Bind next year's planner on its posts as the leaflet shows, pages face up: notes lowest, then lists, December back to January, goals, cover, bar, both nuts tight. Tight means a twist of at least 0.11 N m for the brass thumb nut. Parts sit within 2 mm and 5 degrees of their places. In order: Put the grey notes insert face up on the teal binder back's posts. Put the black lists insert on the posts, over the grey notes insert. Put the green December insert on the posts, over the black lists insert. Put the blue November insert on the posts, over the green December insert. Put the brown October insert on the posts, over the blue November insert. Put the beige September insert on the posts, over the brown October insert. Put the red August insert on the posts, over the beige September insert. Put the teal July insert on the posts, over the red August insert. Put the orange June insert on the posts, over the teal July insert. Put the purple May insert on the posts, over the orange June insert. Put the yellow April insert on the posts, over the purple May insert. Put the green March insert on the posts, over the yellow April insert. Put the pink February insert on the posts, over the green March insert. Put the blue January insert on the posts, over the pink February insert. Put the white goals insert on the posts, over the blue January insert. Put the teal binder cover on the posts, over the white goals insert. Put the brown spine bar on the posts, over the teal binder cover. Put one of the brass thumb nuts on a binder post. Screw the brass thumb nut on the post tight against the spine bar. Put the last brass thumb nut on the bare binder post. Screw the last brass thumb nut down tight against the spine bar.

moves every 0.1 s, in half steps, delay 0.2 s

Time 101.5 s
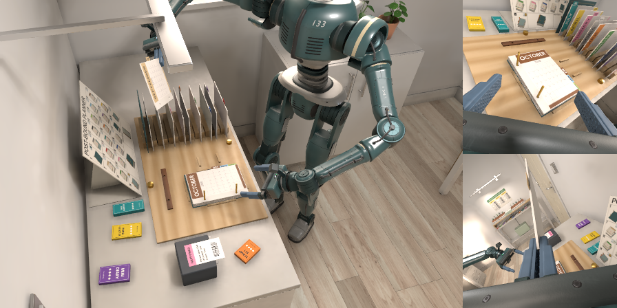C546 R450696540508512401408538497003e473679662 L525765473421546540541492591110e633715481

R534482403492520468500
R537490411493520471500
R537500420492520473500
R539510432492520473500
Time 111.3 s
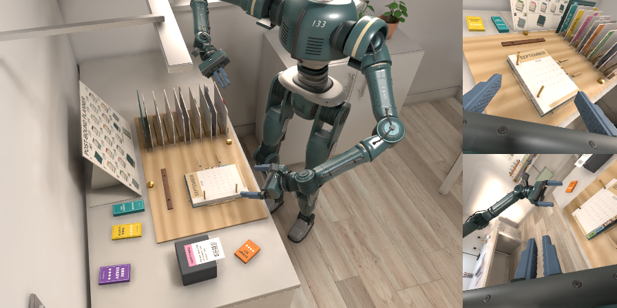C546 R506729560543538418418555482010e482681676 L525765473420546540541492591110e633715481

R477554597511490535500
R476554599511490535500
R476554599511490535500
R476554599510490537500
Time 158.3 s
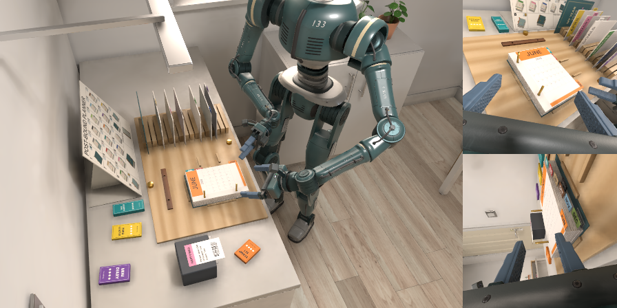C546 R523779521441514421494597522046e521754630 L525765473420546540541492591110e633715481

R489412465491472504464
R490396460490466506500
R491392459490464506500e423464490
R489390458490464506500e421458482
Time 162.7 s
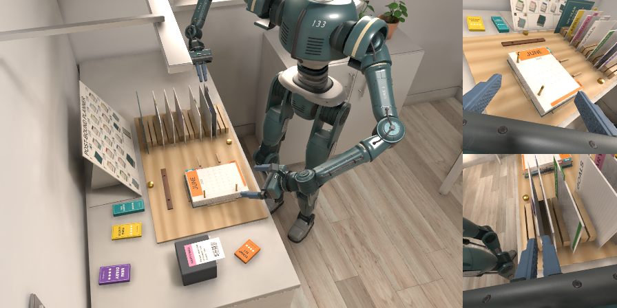C546 R481762611521562425404500473009e499669690 L525765473420546540541492591110e633715481

R506518476
R507524470
R508522473
R506516481
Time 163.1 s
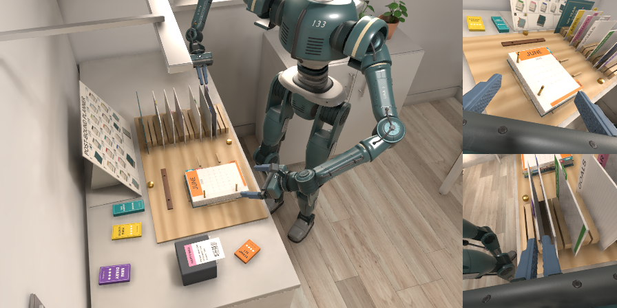C546 R483765607521562425404500473009e496672688 L525765473420546540541492591110e633715481

R504508488
R500504496
hold
R499500502500500500491
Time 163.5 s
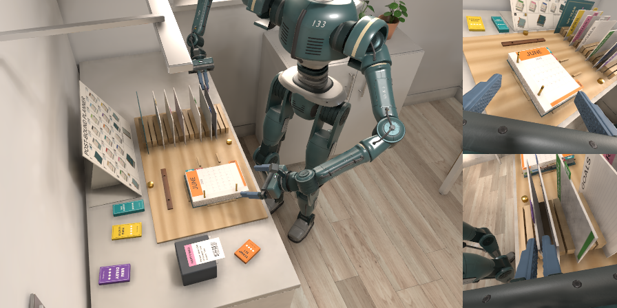C546 R484767604521562425404500473009e494674687 L525765473420546540541492591110e633715481

hold
hold
hold
hold
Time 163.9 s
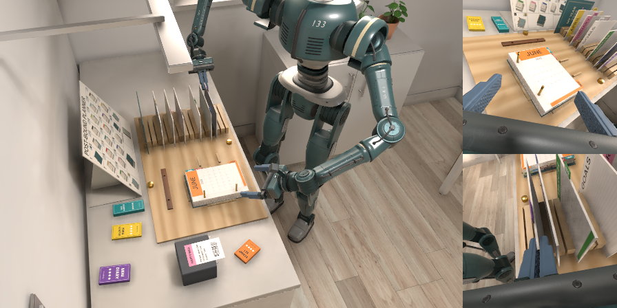C546 R483767604521562425404500473003e494674687 L525765473420546540541492591110e633715481

hold
R500484496498500499500
R502464492496500498500
R504434484492500498500
R507410479488500498500
R509394475486500497500
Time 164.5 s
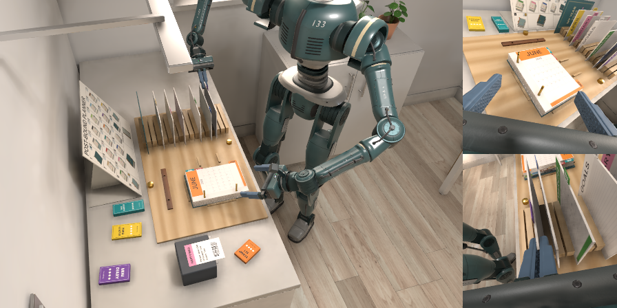C546 R484762603522561424404500473003e497671689 L525765473420546540541492591110e633715481

R507388474487500495500
R506386472487500495500
R506386472486500497500
R505390469484500496500
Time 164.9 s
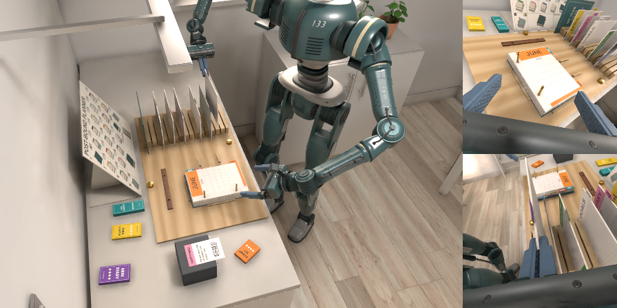C546 R485740598523554419404500473003e505663693 L525765473420546540541492591110e633715481

R504396463486502492500
R498412449486504488500
R491432436487504486500
R484452416490506481500
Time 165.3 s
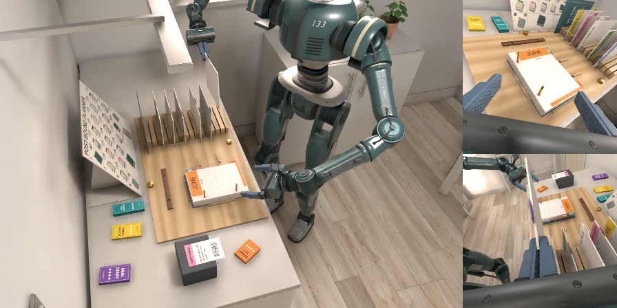C546 R486717591524545414403502474003e510660694 L525765473420546540541492591110e633715481

R479468404490508476500
R475480395491510475500
R470486391492512473500
R470488388492512473500
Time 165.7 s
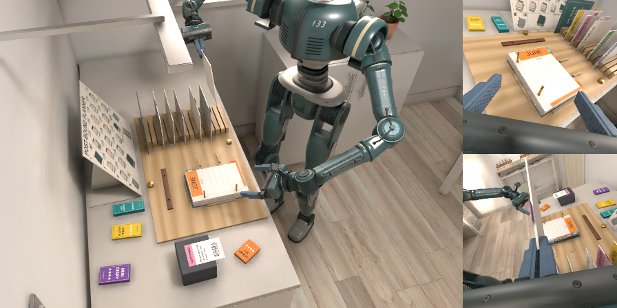C546 R482708570526534410404516478003e495667687 L525765473420546540541492591110e633715481

R471488386492512473500
R471488386492512473500
R470488388490512472500
R470488388490512472500e451556405
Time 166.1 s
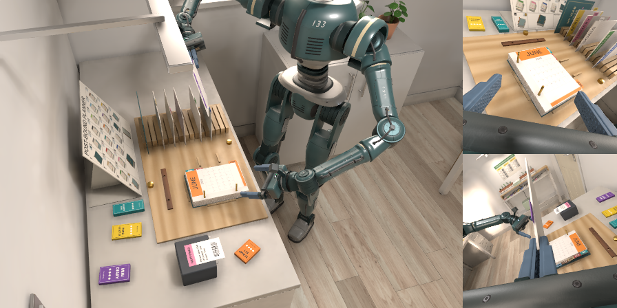C546 R477705550525525407407533484003e479684672 L525765473420546540541492591110e633715481

R471490389493512471500e458540405
R476494396494512474500
R482502404494512474500
R489510415492514473500
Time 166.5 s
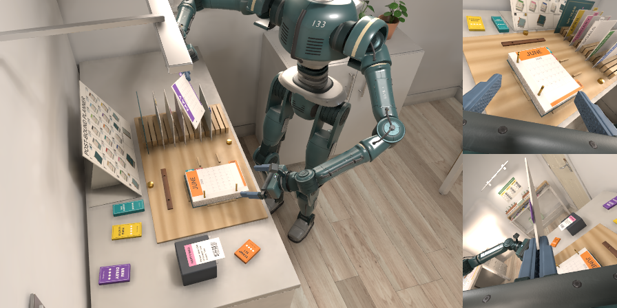C546 R471703526522515404415551488003e470694652 L525765473420546540541492591110e633715481

R495516425491516475500
R504526438493518476500
R511532447494520474500
R520542459494520474500
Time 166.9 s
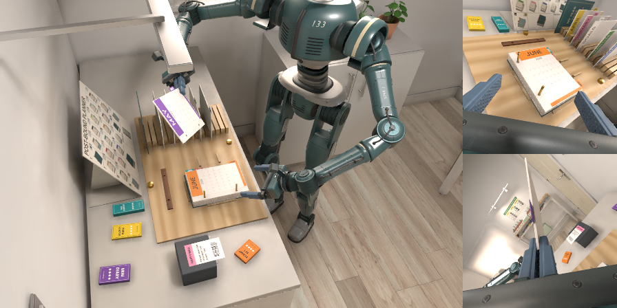C546 R469705509514506401425566493003e468701638 L525765473420546540541492591110e633715481

R528550470494520474500
R537556481493522476500
R545560492493524476500
R553570503494526477500
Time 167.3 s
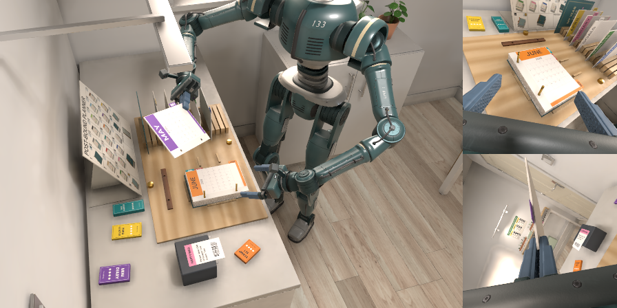C546 R474714501500500400439579500003e472712631 L525765473420546540541492591110e633715481

R558576511495526475500
R564582516494526477500
R566584520494528477500e575586500
R566586522494528477500
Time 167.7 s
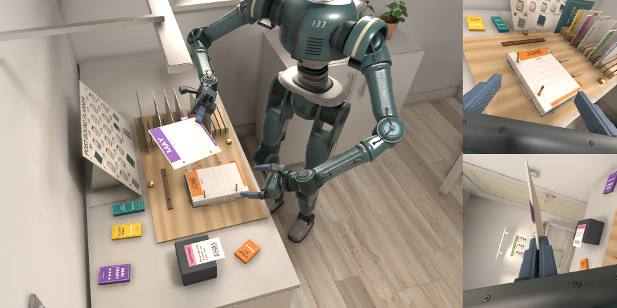C546 R485729502481498402455589507003e483730630 L525765473420546540541492591110e633715481

R567586523494526474500
R566588524494526474500
R566586524494528477500
R566586522496528478500e592546490
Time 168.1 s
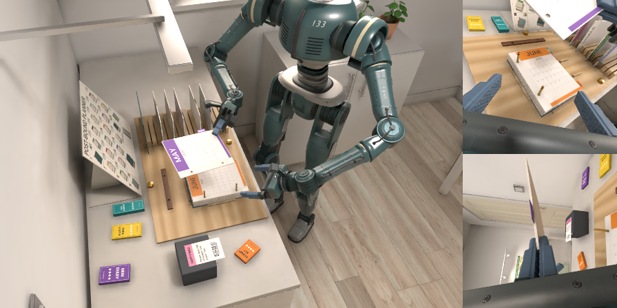C546 R499747507461500408474596511003e502746630 L525765473420546540541492591110e633715481

R562584520496526478500e583536486
R548576512496518482500
R532566504498512487500
R515548497
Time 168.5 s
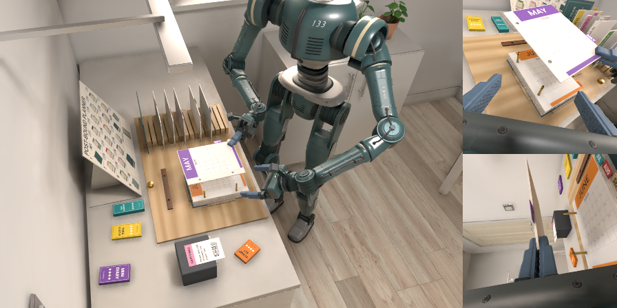C546 R512765511444505417493599511003e520754628 L525765473420546540541492591110e633715481

R504532493
R498516495500500500500
hold
hold
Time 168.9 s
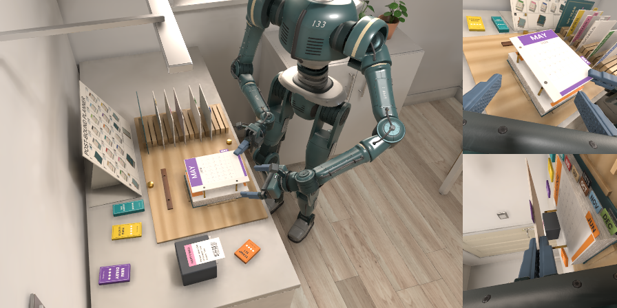C546 R515774511441507419497599511003e523755625 L525765473420546540541492591110e633715481

hold
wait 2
R500504500
R500508500
R500510500
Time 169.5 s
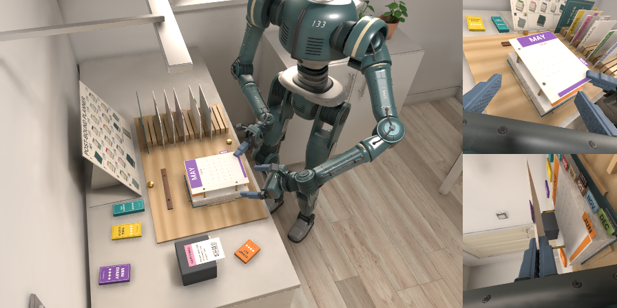C546 R515775511441507419497599511003e523755625 L525765473420546540541492591110e633715481

R500510500
R500510500
R500510500
R500508500
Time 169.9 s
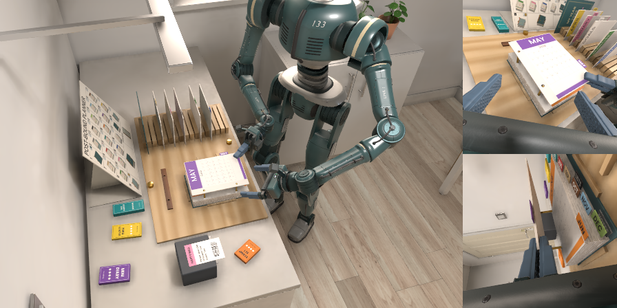C546 R515777511441507420497599511003e524755624 L525765473420546540541492591110e633715481

hold
hold
R501504498504500502500
R501508498508500502500
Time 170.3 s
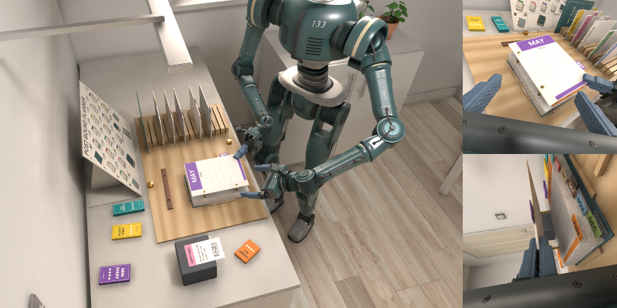C546 R515778511441507419497599511003e524755624 L525765473420546540541492591110e633715481

R501510498512498502500
R501514498514498503500
R502518496516498504500
R500508496512500502536
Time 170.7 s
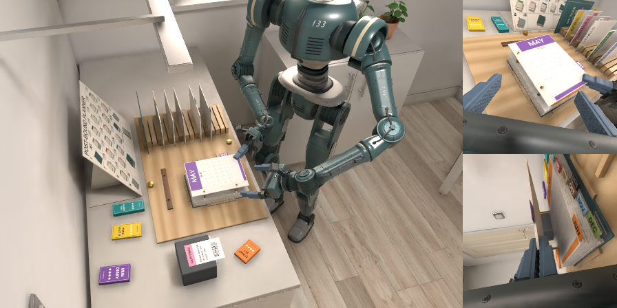C546 R515780510441512420495598518003e524755624 L525765473420546540541492591110e633715481

hold
hold
R498500499
hold
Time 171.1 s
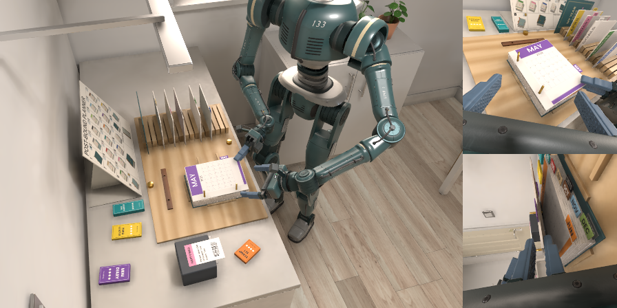C546 R515781510441515421494597523023e525755624 L525765473420546540541492591110e633715481

hold
hold
hold
R514496517
R528494536
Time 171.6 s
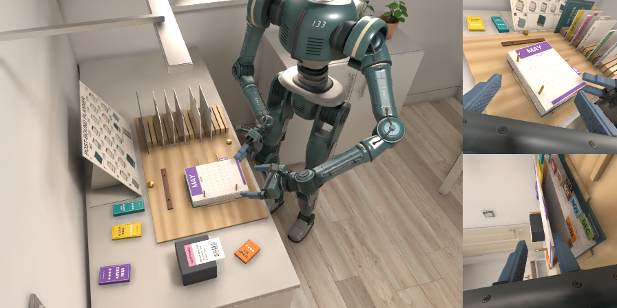C546 R515781510441515420494597522039e525755624 L525765473420546540541492591110e633715481

R539490553e501500539
R541486554499500502500e488496535
R526480532499496502500e487496525
R506468501499488502500e483494514
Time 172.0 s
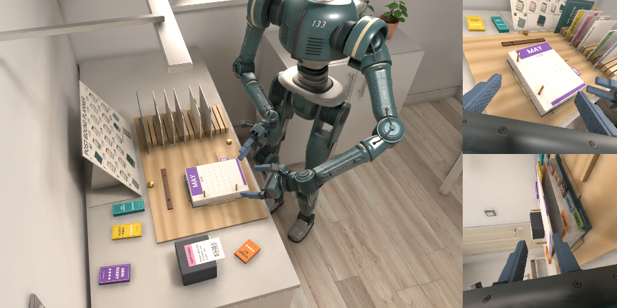C546 R522779519441515420494597522039e524755631 L525765473420546540541492591110e633715481

R492442473496478503500e462488507
R487418461495470504471e438480501
R487404457495464504500e423472495
R487398457495460504500e417464489
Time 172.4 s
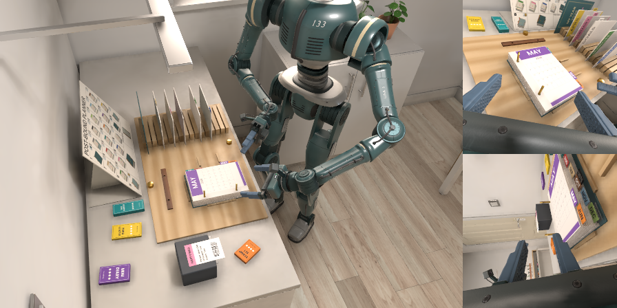C546 R522768516453512413489597519034e517752633 L525765473420546540541492591110e633715481

R487396457494460506500e412456482
R489396458494460506500e407446475
R490398460495460504500e407436470
R486402463495462504500e408424468
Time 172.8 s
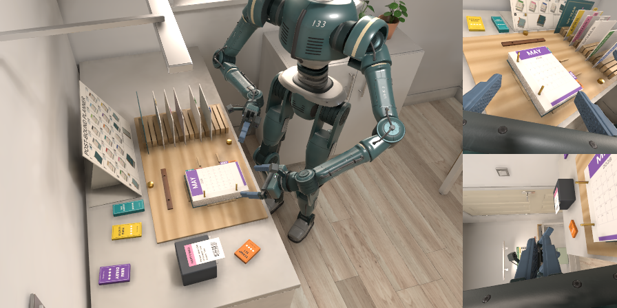C546 R519746507479508402481597512009e498743629 L525765473420546540541492591110e633715481

R482410470496462507500
R479420480498464508500
R475432491501468512500
R470444500501470514500
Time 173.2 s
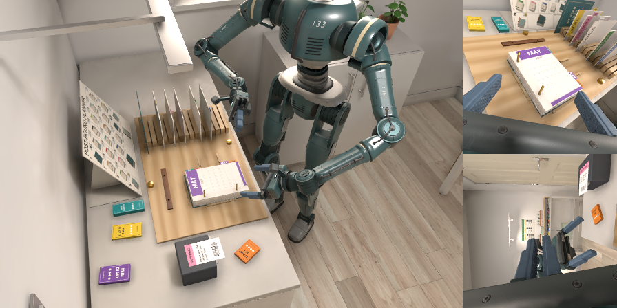C546 R516725501509505401473596502009e480726624 L525765473420546540541492591110e633715481

R464456512502472517500
R458468523502474517500
R452480533503476520500
R449490543504478522500
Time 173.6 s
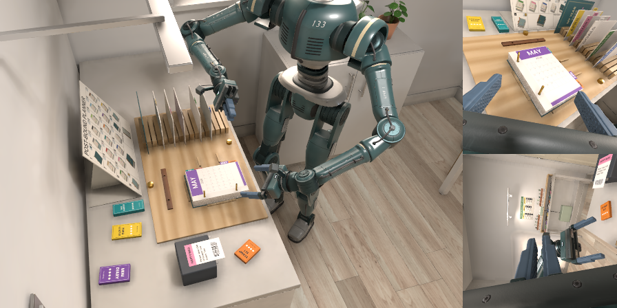C546 R509717503526508404463593497009e470707627 L525765473420546540541492591110e633715481

R444502554505480525500
R439516562505482528500
R436528572506486531500
R432534579508488532500
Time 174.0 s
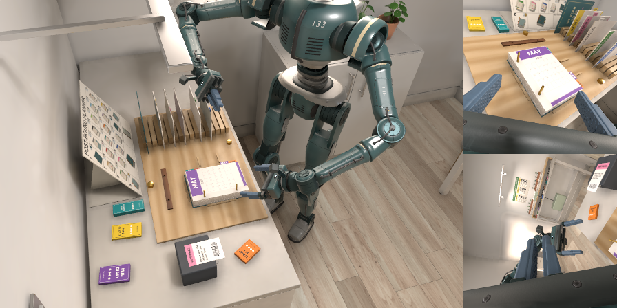C546 R495718516538518409445583493009e467694638 L525765473420546540541492591110e633715481

R430538583508488532500
R428540584507488533500
R428542584507488533500
R428540584507488533500
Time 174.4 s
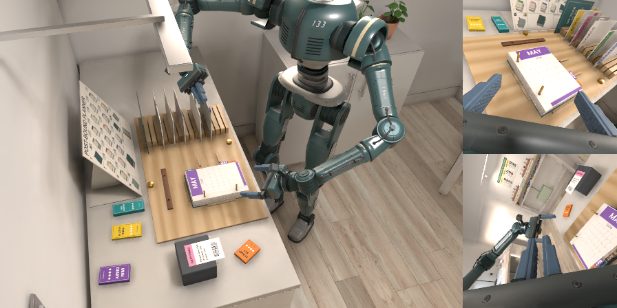C546 R482725531540530413429570492009e469689651 L525765473420546540541492591110e633715481

R427540585507488533500
R427540585507488533500
R427540585508490532500
R426540583508490532500
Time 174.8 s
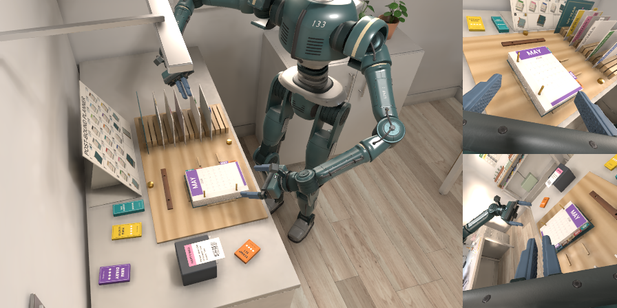C546 R467733549538543418415552488009e473687661 L525765473420546540541492591110e633715481

R425540584507488533500
R425540584507488533500
R427538585507488533500
R427538585507488533500
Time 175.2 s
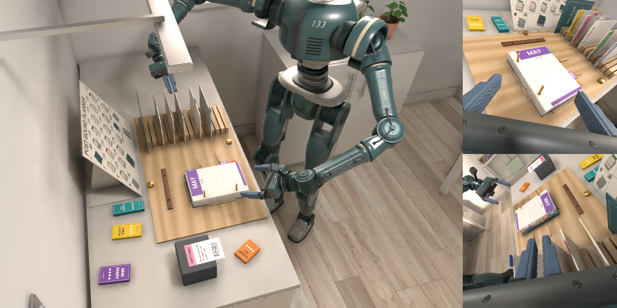C546 R451741567532555423406531483009e476685666 L525765473420546540541492591110e633715481

R425538584507490533500
R426540583506490531500
R437546575500492525500
R450552564495494518500e494508490
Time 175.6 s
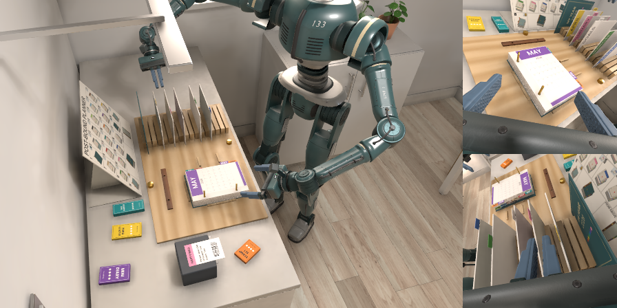C546 R435749585524565428403509476009e477685668 L525765473420546540541492591110e633715481

R468554546491496509500
R484544530487498502500
R497530514
R498510504496500498500
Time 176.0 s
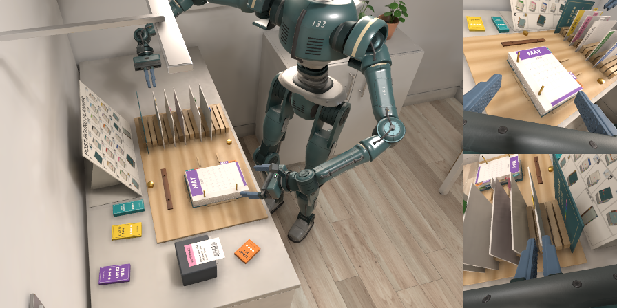C546 R428760595521563425404500473009e475689665 L525765473420546540541492591110e633715481

hold
R500500500500500500500
hold
R503504495
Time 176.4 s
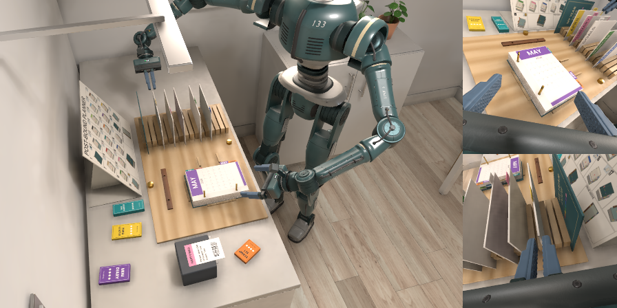C546 R428761596521561424404500473009e475690664 L525765473420546540541492591110e633715481

R503510486
R506518476
R507524470
R509522471
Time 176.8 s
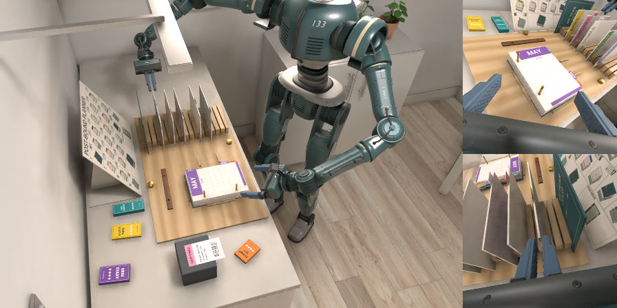C546 R428763593521561424404500473009e475691663 L525765473420546540541492591110e633715481

R505516478
R503508490
R502504496
hold
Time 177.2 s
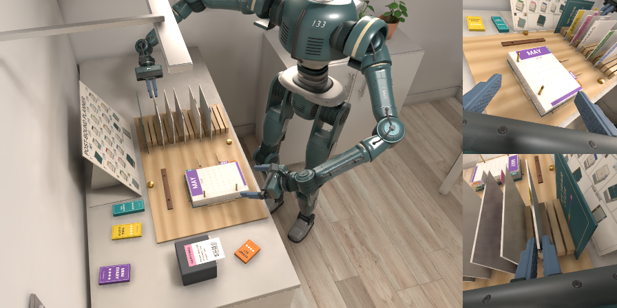C546 R430767588521561424404500473009e474693661 L525765473420546540541492591110e633715481

R500500500500500500491
hold
hold
hold
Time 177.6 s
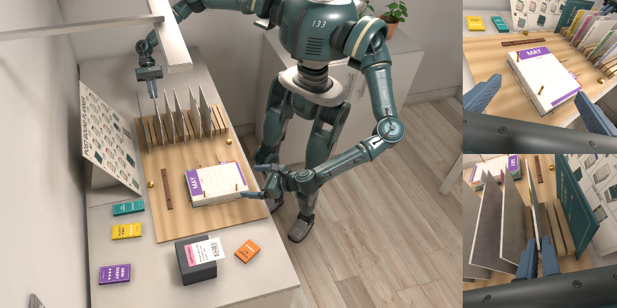C546 R430767588521561424404500473003e474693661 L525765473420546540541492591110e633715481

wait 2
R500484496498500499500
R502464492494500499500
R503432486488500498500
R506408481484500496500
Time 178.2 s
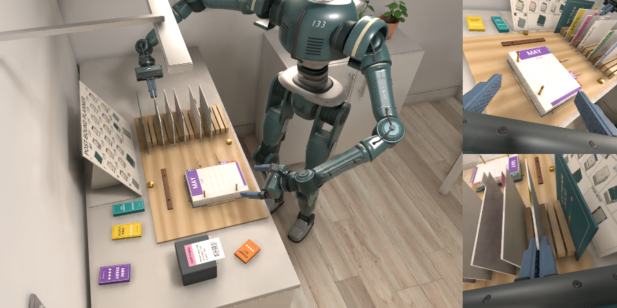C546 R430764587522560423404500473003e474691662 L525765473420546540541492591110e633715481

R506392476481500494500
R506386476481500494500
R506384476481500494500
R509384475479500493500
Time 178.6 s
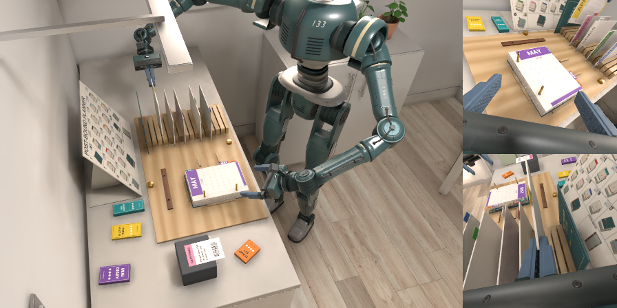C546 R431743583523549416404500473003e477686667 L525765473420546540541492591110e633715481

R510390469479502493500
R511398463480504491500
R514412449483506486500
R519426435485510481500
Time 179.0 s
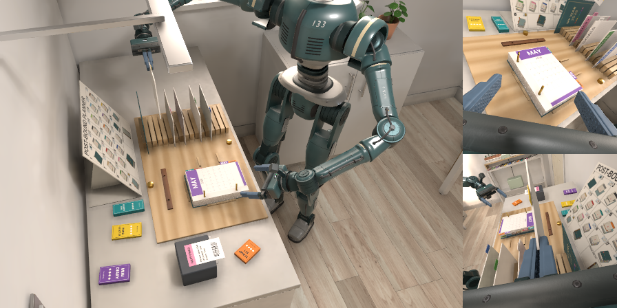C546 R433719577524536410403501474003e479683671 L525765473420546540541492591110e633715481

R527444417486514475500
R531458405488518471500
R532466399489518469500e481502472
R531470396489520469500e478502465
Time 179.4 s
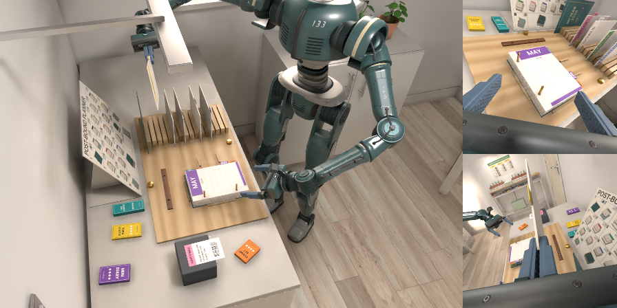C546 R438707560520523405403516483003e477683668 L525765473420546540541492591110e633715481

R532472395490520467500
R532474395493520467500
R532472395492520468500
R533472397490520467500
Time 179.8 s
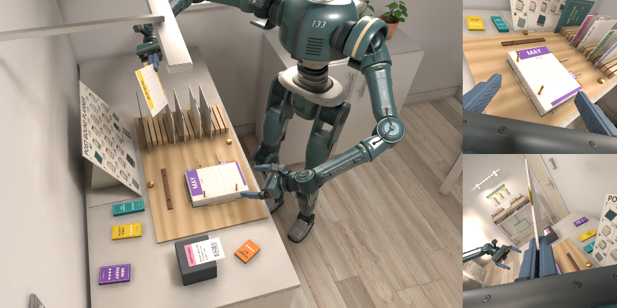C546 R445701538511514402408538495003e472684660 L525765473420546540541492591110e633715481

R533478402490520467500
R533484409491520470500
R538494418491520470500
R540502426491520470500
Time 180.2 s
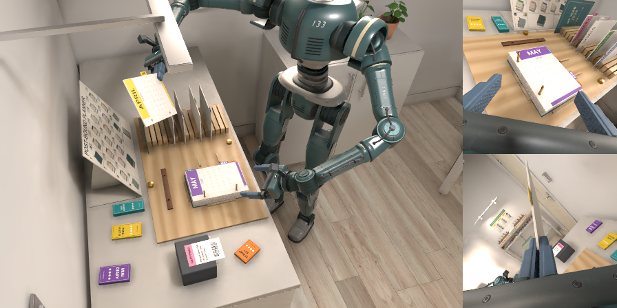C546 R452696518499507400419558505003e468686647 L525765473420546540541492591110e633715481

R543514437492518473500
R545522447493518476500
R547532459493518476500
R548538469490516476500
